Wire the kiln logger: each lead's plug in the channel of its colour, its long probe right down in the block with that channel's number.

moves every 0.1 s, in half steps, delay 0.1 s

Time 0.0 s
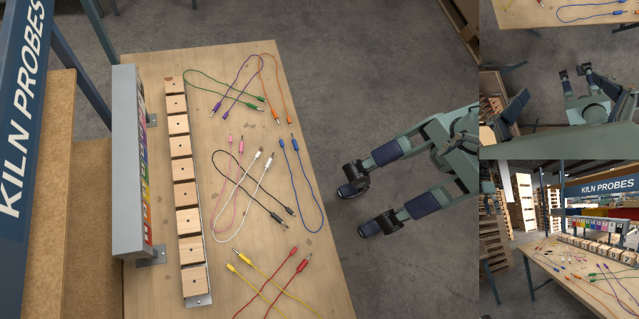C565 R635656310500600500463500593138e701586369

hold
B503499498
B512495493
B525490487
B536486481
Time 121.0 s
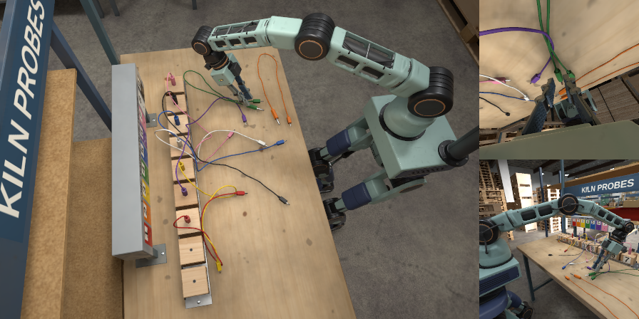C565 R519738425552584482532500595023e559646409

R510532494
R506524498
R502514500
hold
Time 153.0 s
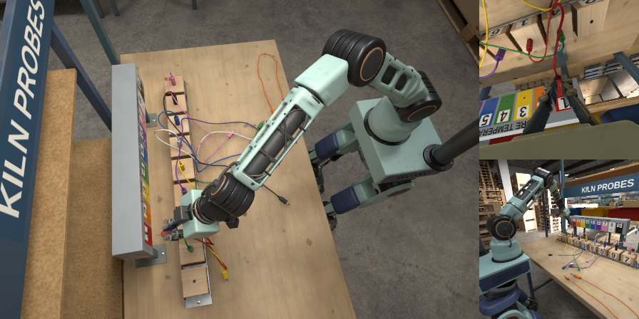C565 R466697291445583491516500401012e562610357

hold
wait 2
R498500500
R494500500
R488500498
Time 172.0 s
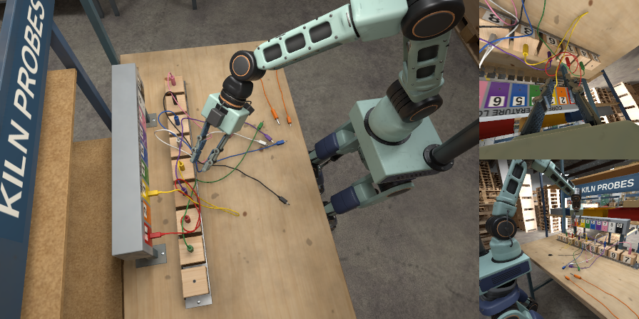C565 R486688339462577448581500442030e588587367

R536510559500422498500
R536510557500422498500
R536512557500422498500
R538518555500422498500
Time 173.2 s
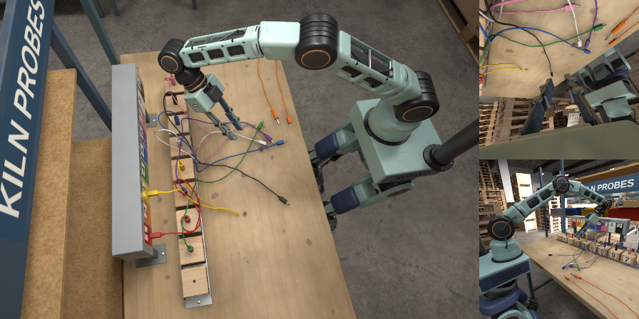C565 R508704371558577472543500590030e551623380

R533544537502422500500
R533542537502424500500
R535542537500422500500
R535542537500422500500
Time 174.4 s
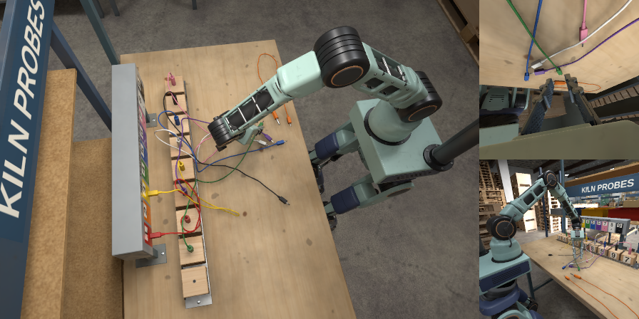C565 R526732391538577552420500559030e558614361

R500506500
hold
hold
hold
R504504506500498500497
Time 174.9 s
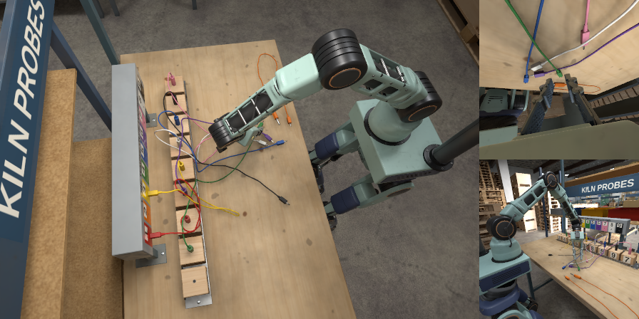C565 R526734391538577552419500559030e557615360

R510508512500496500500
R515516520500492500493
R519520525500490500493
R519526525500492500500
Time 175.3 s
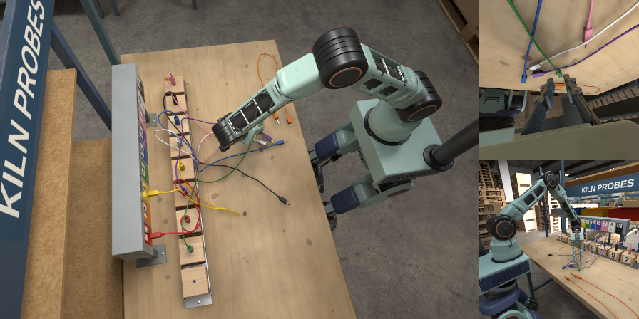C565 R528736393536577553417500556023e558615360

R515528524500494500500
R510530516
R508530510
R502522504
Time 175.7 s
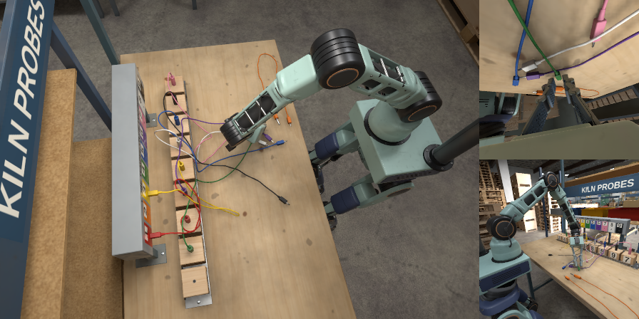C565 R531741398534576555415500552020e556616361

R500514502
hold
hold
R500504500500498500490
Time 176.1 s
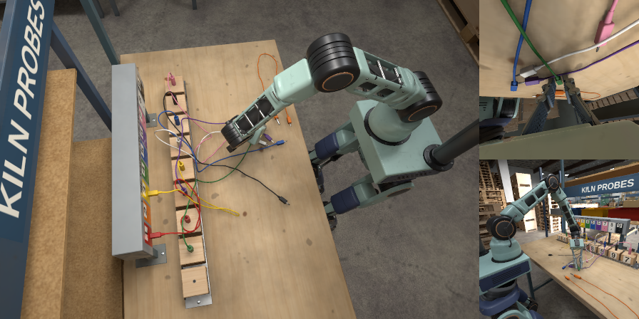C565 R532745399534576555415500552020e555618361

R500504500500498500490
R500504500498500500490
R500502500498500500487
hold
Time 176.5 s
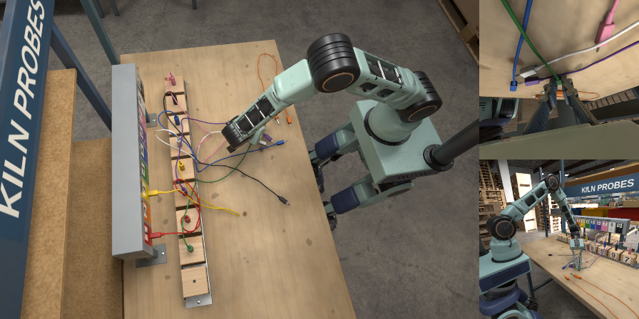C565 R532745399533576555414500551012e555618361

hold
hold
hold
R500488500
R500470498
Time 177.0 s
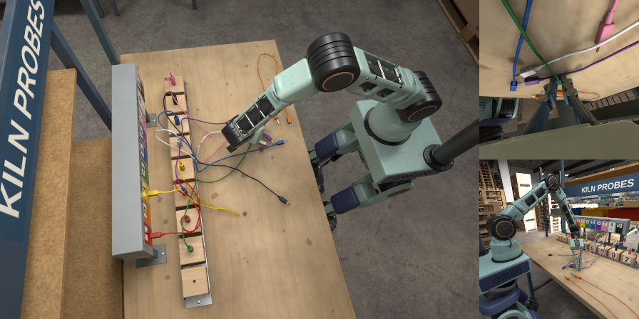C565 R532745399533576555414500551012e555618361

R500444498
R498424496500498500500
R492406488502488500500
R483396477502474500500
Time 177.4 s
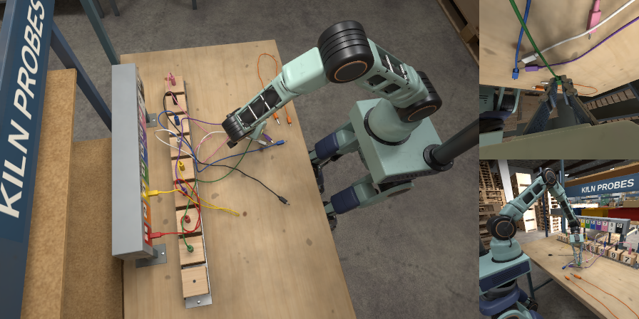C565 R531737398533577555414500551012e561610362

R475398461502456498500
R464400451502440498500
R458404441502430500500
R456404435500424500500
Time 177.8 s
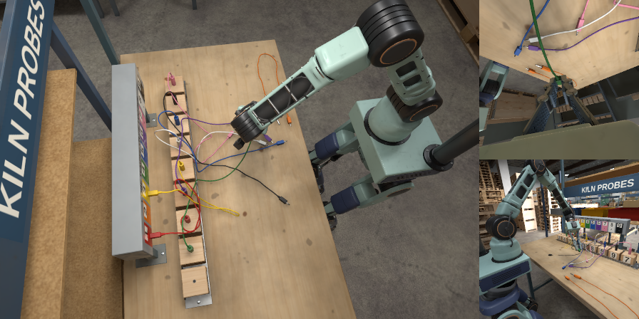C565 R526712391514577563402500521012e576596360

R454406435500422500500
R454408437500422500500
R452416435500422500500
R450430434500422500500
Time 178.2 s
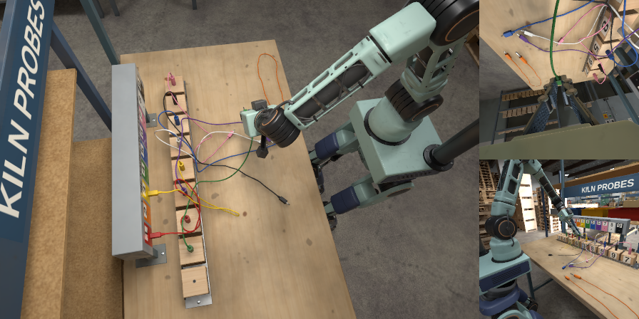C565 R518694378481577561404500471012e596584363

R446458432500422500500
R440484426500422500500
R436512422500422500500
R431530418500422500500
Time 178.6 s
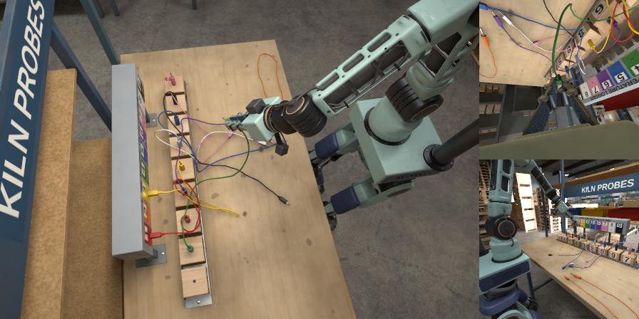C565 R505681361448577537443500418012e607580367

R428540420498424500500
R424542424498430500500
R414542437498444500500
R402540449498460500500
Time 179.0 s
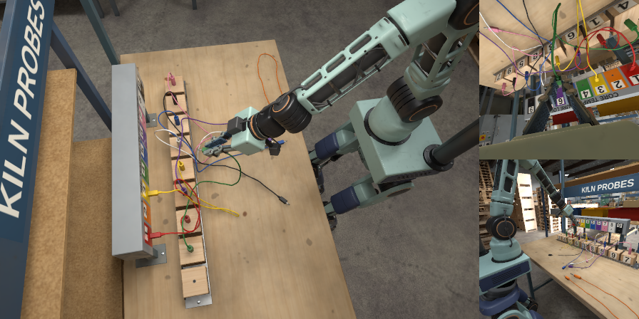C565 R489689344436577504495501400012e599582368

R399534467498478500500
R401526479498490502500
R418518487
R438512494
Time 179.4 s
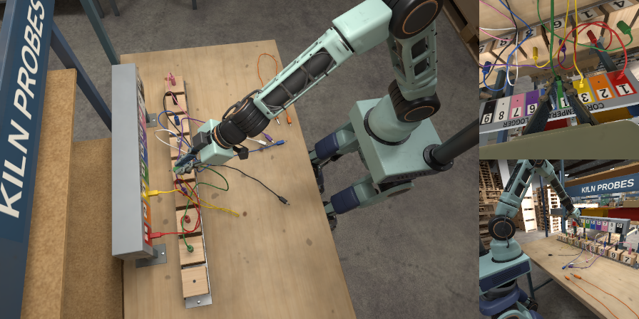C565 R468695335437577490516501401012e579592371

R458506497
R476502499498502500500
R488500500
hold
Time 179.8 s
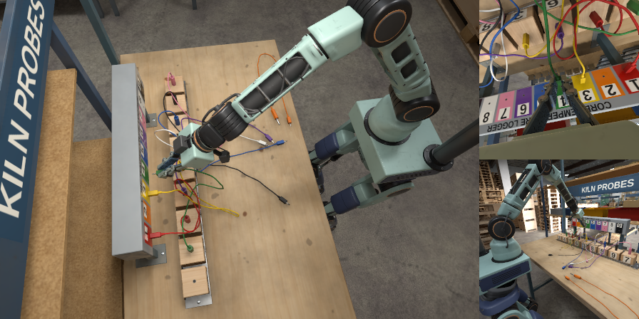C565 R458697333437577490516500401012e571598373

hold
hold
hold
R498500500
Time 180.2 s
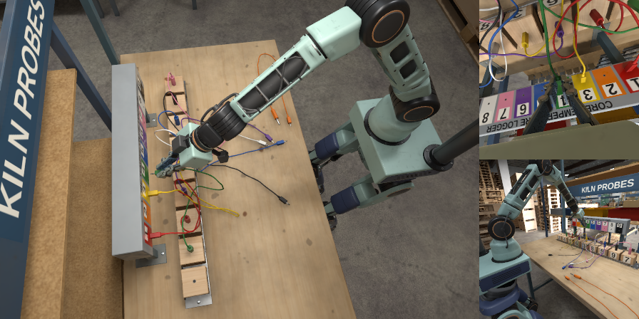C565 R458697334437577490516500401012e571598373

R496502500
R494502498
R492500498
R488500498
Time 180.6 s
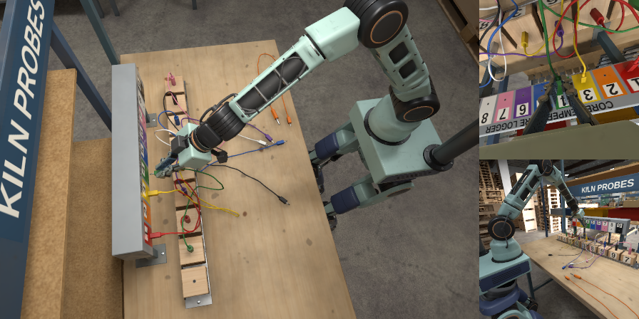C565 R457697333437577490516500401012e570599373

R486500498
R488500498
R492500498
R494502498
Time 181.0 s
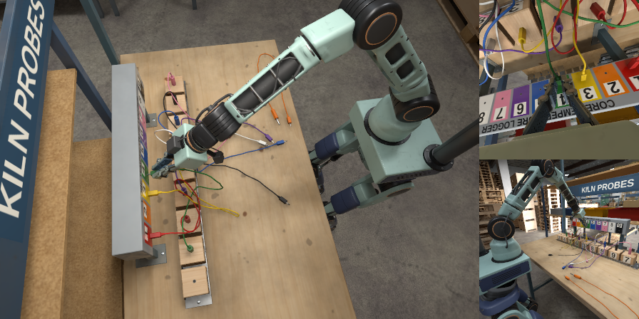C565 R455697333437577490516500401012e568601373

hold
hold
R480504497
R468506495
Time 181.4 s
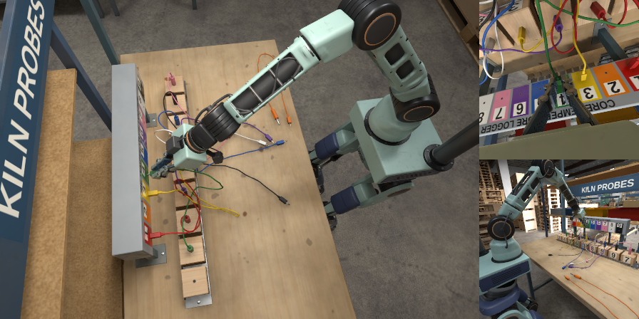C565 R454697333437577490516500401012e568601373

R468506495
R464508495
hold
hold
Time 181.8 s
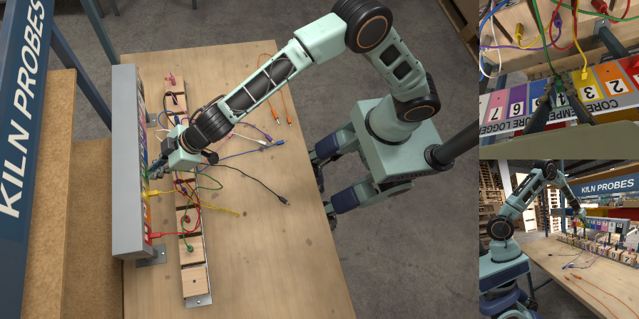C565 R452697332438578490516500401012e565604374

R490500498
R504498502
R506496502
hold
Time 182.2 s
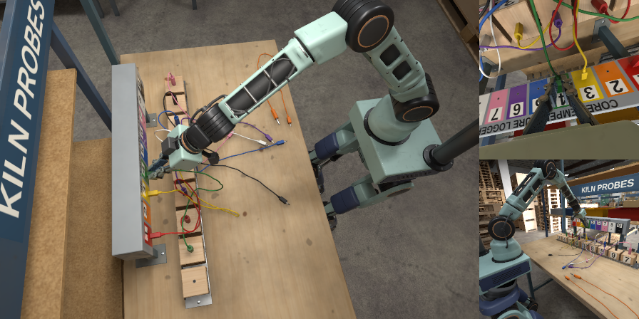C565 R452697333437577490516500401012e566603374

hold
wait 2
R506496502500500500510
R506494502500500500505
R510490502500500500514
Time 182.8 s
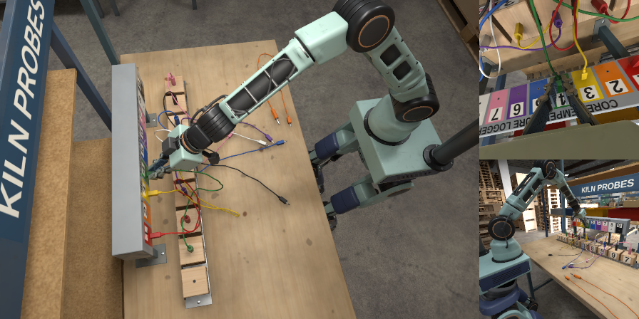C565 R452697333437577490516500401016e566602374

R514484502
R530476505500500500511
R550466508
R566464514500506500500
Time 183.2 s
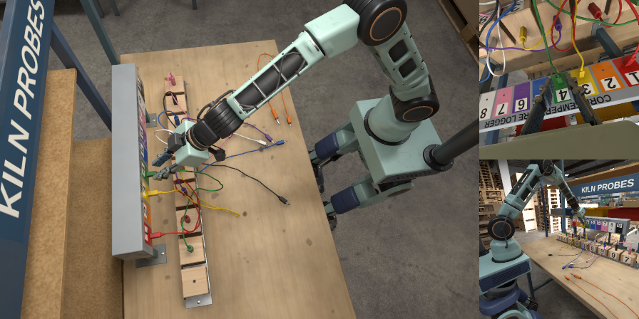C565 R457693334437577490516500401030e570599374

R577468518500516500500
R577482522502532498500
R569494526502548498500
R557504530500562500500
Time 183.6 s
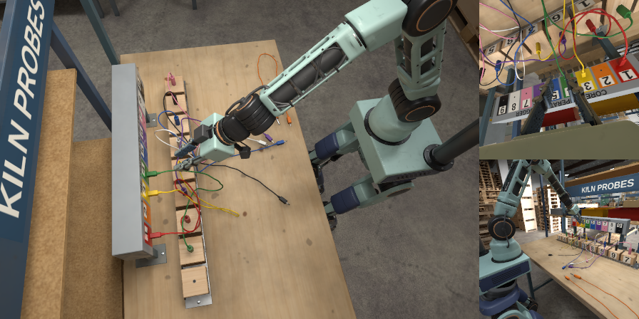C565 R474687338436577501499500400030e585589370

R547510537500570500500
R543512539502576498500
R541514539502578498500
R541516537502578500500
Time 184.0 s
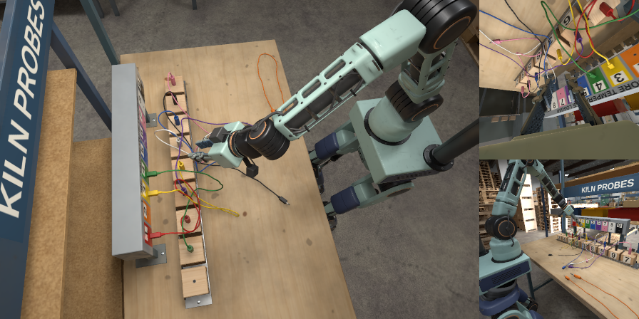C565 R483689345442577528456499410030e589588360

R541516539502580500500
R539514539500578500500
R537514539500576500500
R539514541500578498500
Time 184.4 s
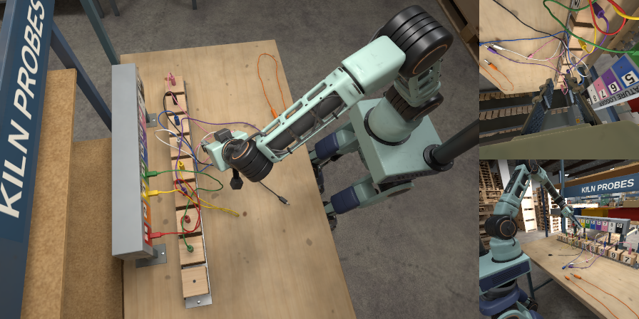C565 R493692354471577557410499456030e581595352

R537516541500576498500
R537518543502576500500
R537522543502576500500
R535528541500576498500
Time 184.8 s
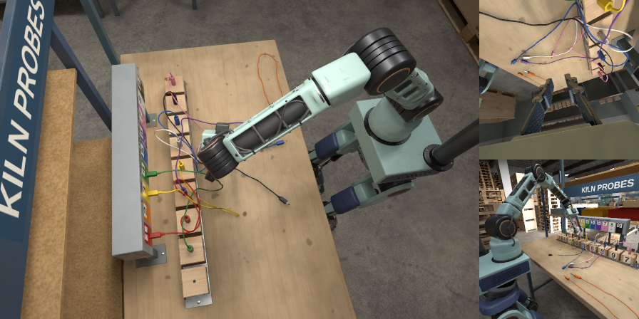C565 R501695363508577564401499512030e571604349

R533532541500576498500
R531536541500574500500
R533538539500574500500
R535536541500576500500
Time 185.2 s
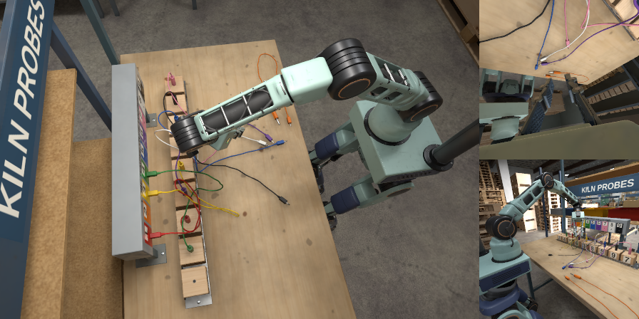C565 R508702372541577549423500564030e560614353

R535536541500576500500
R535536543500574500500
R535538541500574500500
R535538541500576500500
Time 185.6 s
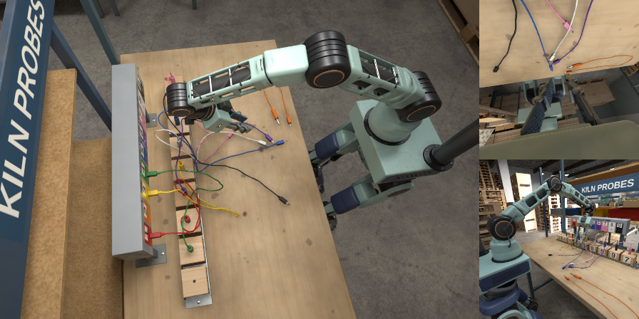C565 R516711381561577519471500596030e553620365

R537536543498576500500
R537536543498574502500
R539536543500574502500
R539538539500572500500
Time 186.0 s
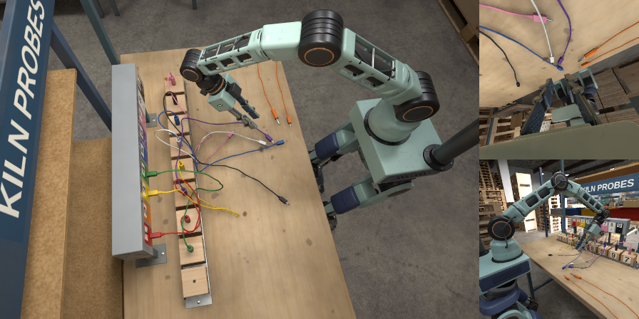C565 R524719390562577482527500596030e552620380

R537542537500570500500
R531544531500558500500
R525546523500544500500
R514540514500526500500
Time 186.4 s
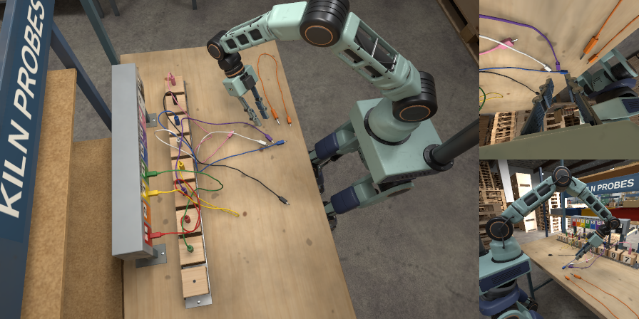C565 R531728398547576455569500572030e555618392

R506532508502512500500
R502522502502504500500
hold
hold
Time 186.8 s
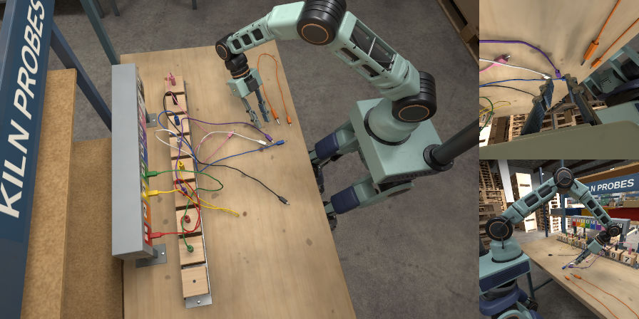C565 R533734399542576451576500566030e555621396

hold
hold
hold
R506504494500500500497
R510510488500500500493
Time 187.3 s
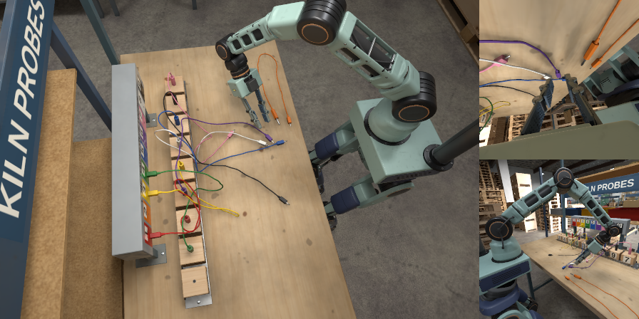C565 R533734399542577452575500566030e555620396

R515516480
R519520473500498502497
R521524471
R517528475500500500500
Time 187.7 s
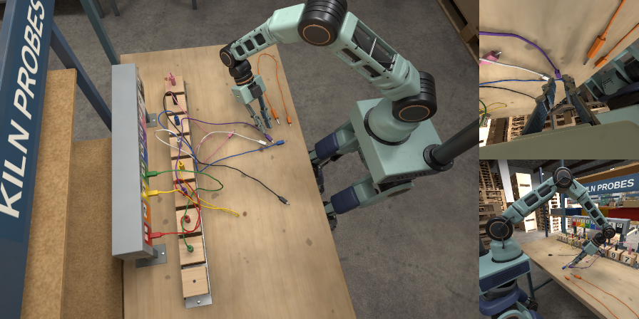C565 R536738394542577452575500566020e555620394

R512532484
R508532492
R504522496
R502512500
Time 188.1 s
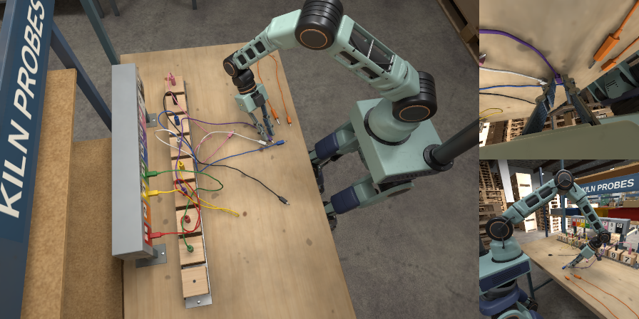C565 R539744391542577452575500566020e553622394

R500506500
hold
hold
R500504500500500500490
R500504500500500500490
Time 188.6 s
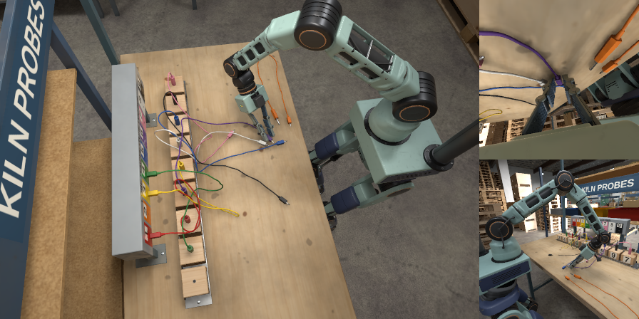C565 R539745391542577452575500566020e553623394

R500504500500500500490
R500504500500500500487
hold
hold
